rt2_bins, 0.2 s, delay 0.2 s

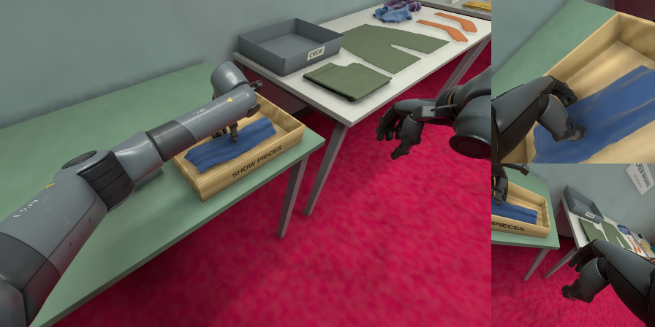R 490 -315 191, 0 1 -100, 100 0 0, 40, tips 17 18 124, 26 75 125, 6 75 124, -15 75 121. L 691 60 40, -19 -16 -97, -76 -60 25, 54, tips 16 -11 124, 27 -81 125, 6 -82 124, -16 -80 121. Base. Head 0 49. Camera 129 0 536, 66 0 -75, 0 -100 0

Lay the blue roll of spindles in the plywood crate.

0 128 128 128 128 128 128 149 128 128 128 128 128 128 128 128 128 128 128 128 126 127 128 123 132 128 142 128 122 128 128 131 128 128 129 128 128 132 128 128 128 128 128 128
